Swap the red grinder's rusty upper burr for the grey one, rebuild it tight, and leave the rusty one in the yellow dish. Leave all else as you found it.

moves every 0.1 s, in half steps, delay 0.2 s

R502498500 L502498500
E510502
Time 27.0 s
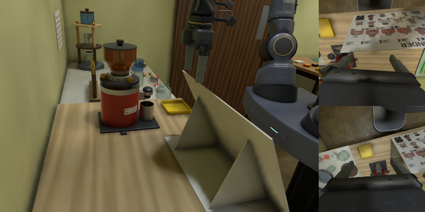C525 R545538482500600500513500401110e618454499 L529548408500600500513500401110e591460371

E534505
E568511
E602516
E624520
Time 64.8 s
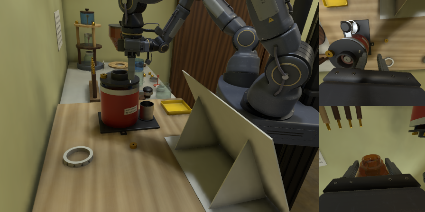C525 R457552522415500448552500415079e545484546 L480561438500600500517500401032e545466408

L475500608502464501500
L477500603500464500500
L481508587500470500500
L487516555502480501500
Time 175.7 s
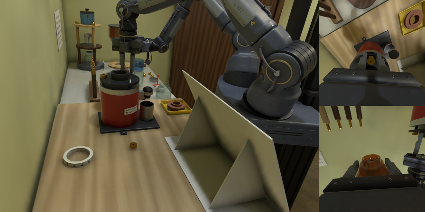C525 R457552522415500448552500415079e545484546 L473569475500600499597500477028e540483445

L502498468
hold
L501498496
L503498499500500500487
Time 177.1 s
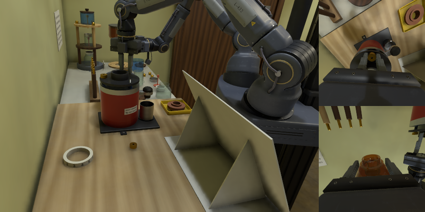C525 R457552522415500448552500415079e545484546 L472569471500600499595499470024e539482443

hold
hold
L501498498499502502510
L501498498499502502505
hold
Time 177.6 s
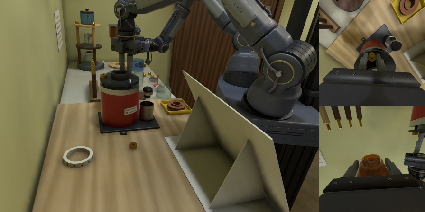C525 R457553522415500448552500415079e545484546 L472569471500600500588500452024e538482441

L501498498500502500500
hold
hold
hold
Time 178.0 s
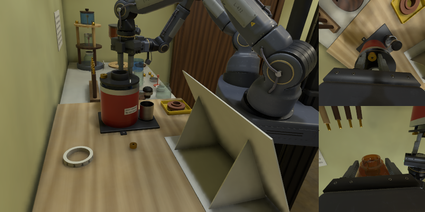C525 R457553522415500448552500415079e545484546 L471569471500600500587500451034e538482441

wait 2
L503474497
L505452493500504500512
L510446468500518500500
L518460438500534500500
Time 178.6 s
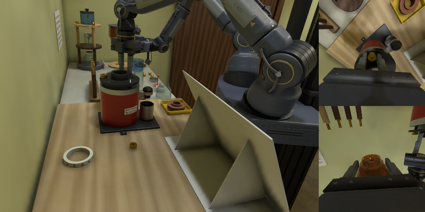C525 R457553522415500448552500415079e545484546 L472568471500600499587499451029e539482441

L523478408500550500500
L528492395500558500500
L530500389500562500500
L529502391500562500500
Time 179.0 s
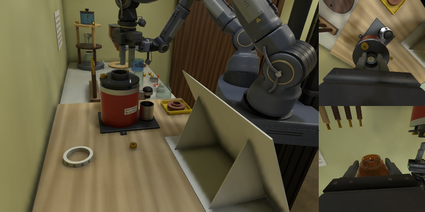C525 R457552522415500448552500415079e545484546 L474560461500600499575500434040e542473432

L529510393500562500500e514474430
L528520395500560500500
L526544405500554500500
L522564416498548499500
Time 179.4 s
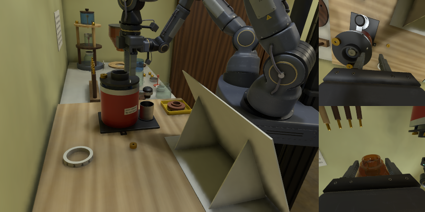C525 R457552522415500448552500415079e545484546 L480561439499600500540500408041e546465416

L519582428498540499500
L518588436500536500500
L516592446500530500500
L513590456500526500500
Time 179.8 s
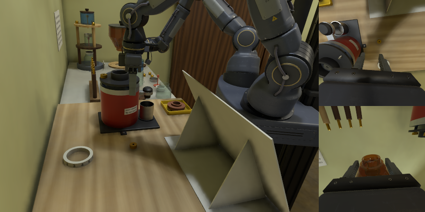C525 R457552522415500448552500415079e545484546 L484573422500600500506500400041e544466406

L509580471500516500500
L506570485500508500500
L503562497
L501558498
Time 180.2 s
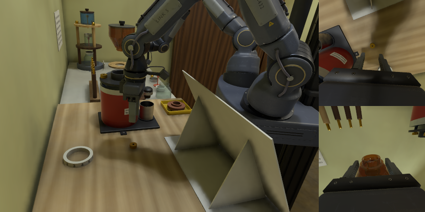C525 R457552522415500448552500415079e545484546 L487591412500600500488500401041e536472402

L501554498
L501546498
L502530501
L502510501
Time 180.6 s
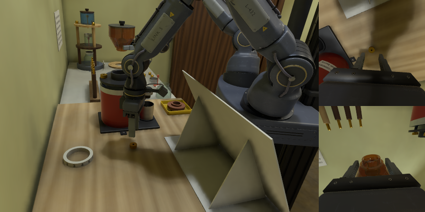C525 R457552522415500448552500415079e545484546 L487603412500600500487500401041e530480403

hold
hold
L501518498
L500538500
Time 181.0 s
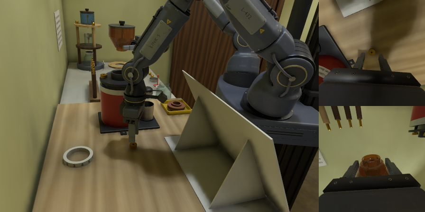C525 R457552522415500448552500415079e545484546 L487607412500600500487500401041e528482403

L502548501
L503540499
L503526499
hold
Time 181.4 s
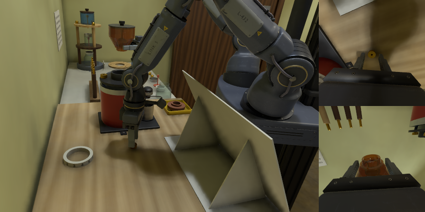C525 R457553522415500448552500415079e545484546 L487614412500600500487500401041e524486404

hold
L503498499500500500479
hold
hold
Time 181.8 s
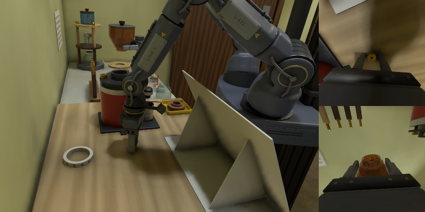C525 R457552522415500448552500415079e545484546 L487617412500600500487500401041e523489405

hold
hold
hold
L500498500500500500496
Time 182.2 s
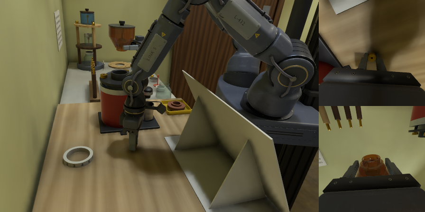C525 R457552522415500448552500415079e545484546 L487617412500600500487500401023e523489405

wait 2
L503498499
hold
L503494499
L503474499
L501452498
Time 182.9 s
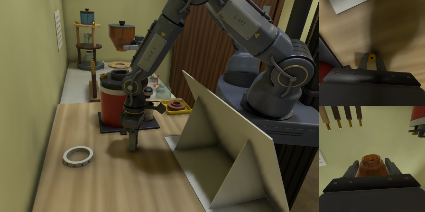C525 R457552522415500448552500415079e545484546 L487617412500600500487500401023e523489405

L501438498
L503434499
L503434499
L502436501
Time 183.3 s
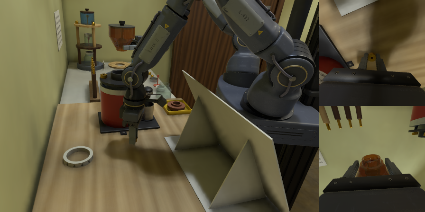C525 R457552522415500448552500415079e545484546 L487609412500600500487500401023e527483404

L502434501
L501430503
L498420516500504500500
L493408534500508500500
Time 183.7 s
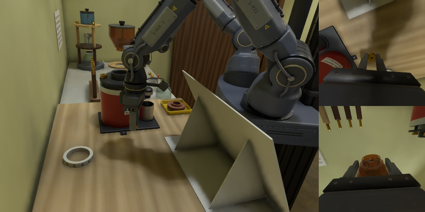C525 R457553522415500448552500415079e545484546 L487596412500600500487500401023e534475402

L490404554500514500500
L487404568500516500500
L485408571500516500500
L485408578500518500500
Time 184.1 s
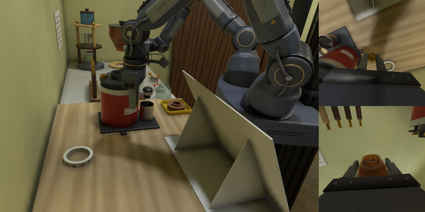C525 R457552522415500448552500415079e545484546 L485576420500600500480500402023e543466404

L482434585500520500500
L480462595502524501500
L486504576500518500500
L491526546500510500500
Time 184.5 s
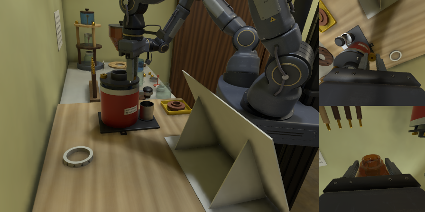C525 R457552522415500448552500415079e545484546 L481560438500600499467500406023e544466410

L497524520502504501500
L500510504502502501500
hold
hold
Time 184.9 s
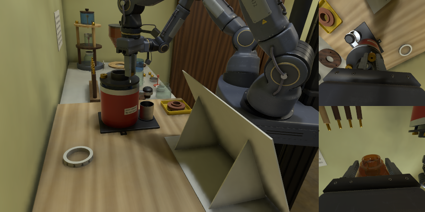C525 R457553522415500448552500415079e545484546 L479564446500600500461500408023e541469414

hold
L503502499
L503508499
L503512499
L501512498
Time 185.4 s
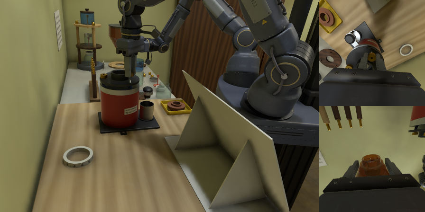C525 R457552522415500448552500415079e545484546 L479564446500600500460500408023e541469414

L501510498
L503510499
L503512499
hold
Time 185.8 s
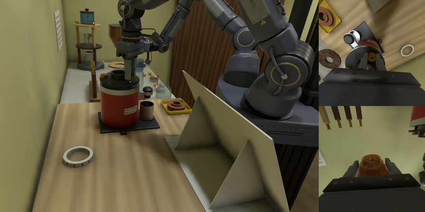C525 R457552522415500448552500415079e545484546 L479566447500600500460500408023e540470414

L501504498
hold
hold
hold
L501500498501540503500
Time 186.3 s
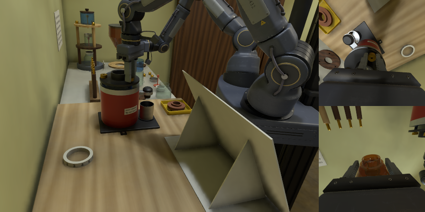C525 R457552522415500448552500415079e545484546 L479568446500600500460500408023e539470415

L501500498501572503510
L501500498500558500505
L501500498500524500500
hold
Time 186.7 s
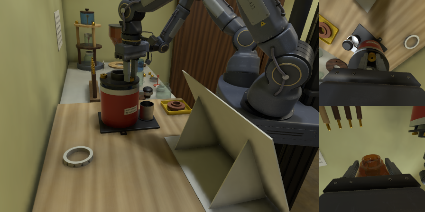C525 R457552522415500448552500415079e545484546 L479568446500600500435500424023e539471412

L502498501
L497498514
L490498526
L484500513
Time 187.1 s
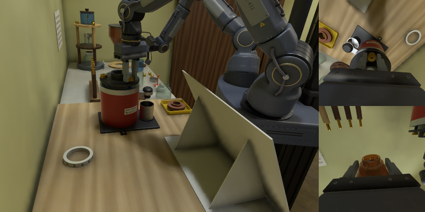C525 R457552522415500448552500415079e545484546 L479569447500600500431500427028e538471412

L487498490
L510498463
L535498454
L543498467
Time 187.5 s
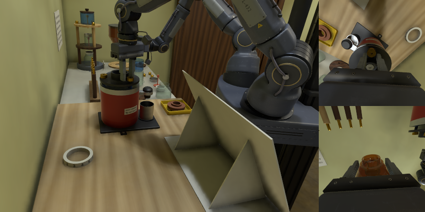C525 R457553522415500448552500415079e545484546 L476569448500600500431500427029e536473413

L527498496
L497500531
L468500543
L461500530
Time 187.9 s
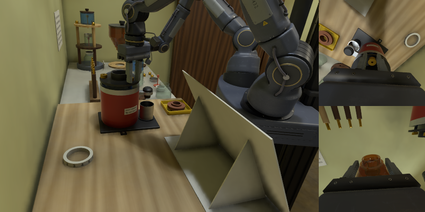C525 R457552521415500448552500415079e545484546 L482568445500600500432500427029e540469410

L477500499
L507498464
L537498454
L543498465
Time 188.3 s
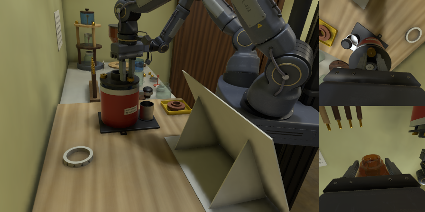C525 R457553522415500448552500415079e545484546 L476569448500600500431500427029e536473413

L527498496
L497500531
L468500543
L463500529
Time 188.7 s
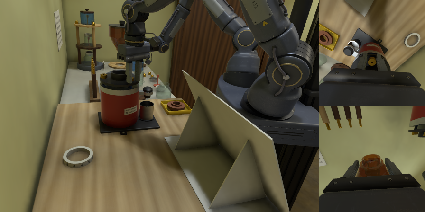C525 R457552521415500448552500415079e545484546 L482569445500600500432500427029e540469410

L476498501
L509498465
L537498454
L543498465
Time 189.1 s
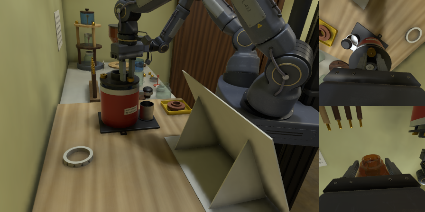C525 R457553522415500448552500415079e545484546 L476569448500600500431500427029e536473413

L527498496
L497500531
L468500543
L461500530
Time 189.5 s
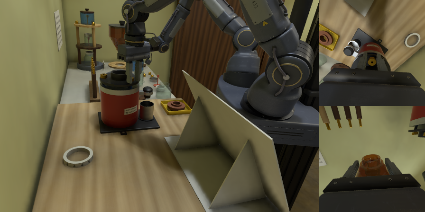C525 R457552522415500448552500415079e545484546 L482569445500600500432500427029e540469410

L477500499
L509498465
L539498455
L543498467
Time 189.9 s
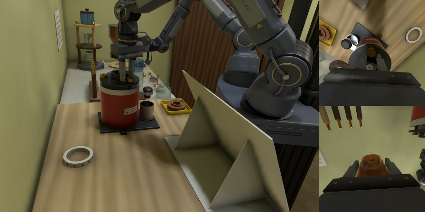C525 R457553522415500448552500415079e545484546 L476569448500600500431500427029e536473413

L527498496
L497498531
L466500543
L461500530
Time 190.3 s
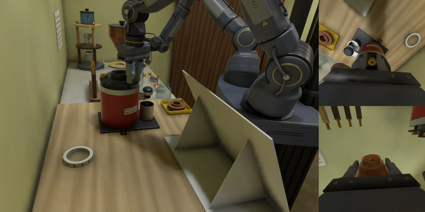C525 R457552522415500448552500415079e545484546 L482569445500600500432500427029e540469410

L477500499
L509498465
L537498454e525476475
L541498466
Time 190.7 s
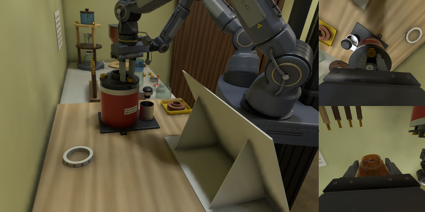C525 R457553522415500448552500415079e545484546 L477569448500600500431500427029e537473412

L527498497
L496498533
L468498543
L461498530
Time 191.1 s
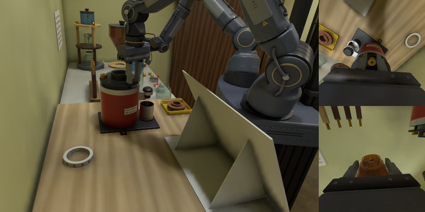C525 R457552522415500448552500415079e545484546 L482569445500600500432500427029e540469410

L477500499
L507500464
L537498454
L543498465
